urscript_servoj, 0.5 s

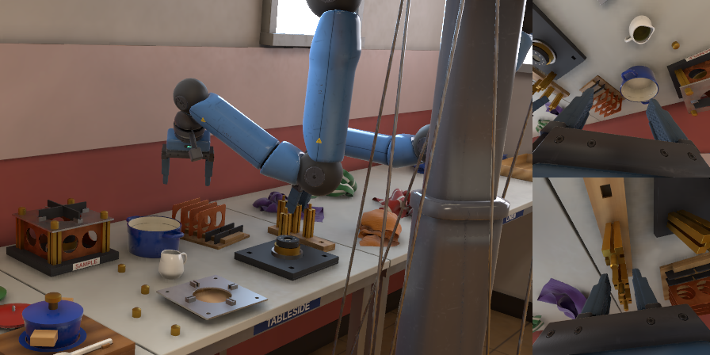R joints -35 21 69 -1 -70 3, 541 102 95, 29 18 -94, -53 85 0, 37. L joints 59 -6 127 24 -109 -58, 321 449 228, 42 -7 -91, 16 99 0, 86. Torso joints 781. Base. Camera -1261 707 613, 94 -27 -23, -26 -96 7
servoj([-0.6111, 0.3711, 1.2022, -0.0210, -1.2249, 0.0583]) # right
rq_move(155) # right
servoj([1.0337, -0.1108, 2.2166, 0.4262, -1.9053, -1.0079]) # left
rq_move(21) # left
set_torso([0.781])
set_base([0.000, 0.000, 0.0000])

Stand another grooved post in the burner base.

servoj([-0.6112, 0.3702, 1.2045, -0.0211, -1.2266, 0.0585]) # right
rq_move(255) # right
set_base([0.000, 0.000, -0.0004])
